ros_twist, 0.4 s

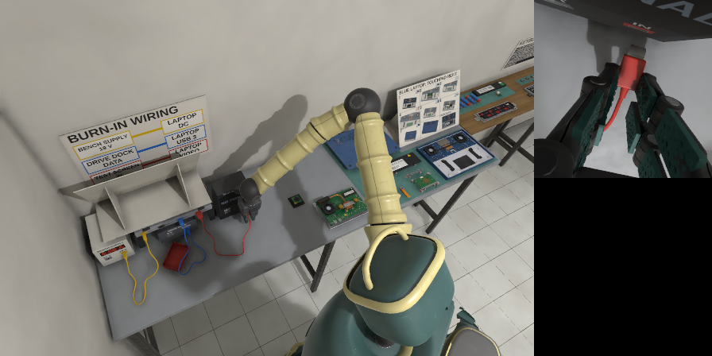R 647 -315 54, 13 -8 -99, -51 -86 0, 19. Base. Camera 175 324 1325, 32 -53 -79, -83 -55 3

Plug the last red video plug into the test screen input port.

twist: {linear: {x: 0.006, y: 0.002, z: 0.002}, angular: {x: 0.01, y: 0.00, z: 0.01}}
gripper: {position: 0.000}
cmd_vel: {linear: {x: 0.000, y: 0.000}, angular: {z: 0.000}}
